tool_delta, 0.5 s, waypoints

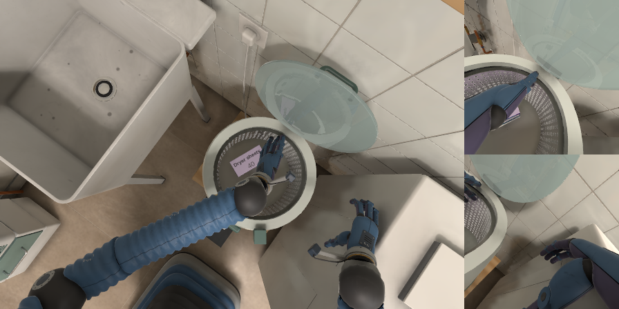R 301 792 -133, 0 100 0, 59 0 81, 116, tips 15 -27 139, 23 111 142, 6 111 142, -11 111 137. L 183 844 18, 78 62 -10, 29 -49 -82, 28, tips 62 -120 84, 29 -154 119, 4 -172 118, -18 -162 112. Camera 1523, 0 100 8, 100 0 0

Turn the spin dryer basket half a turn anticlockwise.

R500500500 L500467474513506491504t500500500i508491488m500501500r500501501
